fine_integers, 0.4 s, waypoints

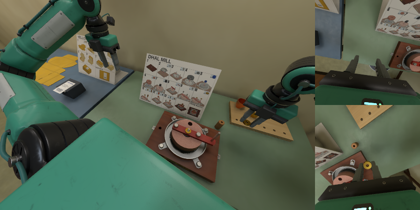R 492 -129 194, 1 0 -100, -17 -99 0, 25. L 368 460 300, 0 0 -100, 17 -99 0, 53. Base. Camera 118 44 547, 54 36 -76, 56 -83 0
49200,-12915,19411,31289,-2708,98,2458,36754,46015,30036,31269,2710,14,5348,0,0,0

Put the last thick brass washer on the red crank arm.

38318,-4994,22175,31316,-2696,10,17,36753,46036,30022,31268,2710,17,5348,-6,12,4
